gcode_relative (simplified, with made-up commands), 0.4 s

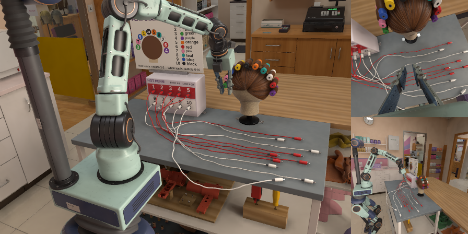R 551 -176 249, 37 0 -93, 0 -100 0, 22. Base. Camera -583 -554 702, 79 44 -43, 45 -89 -8

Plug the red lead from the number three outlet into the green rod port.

M100 (base) -0.5 -67.6 -0.1
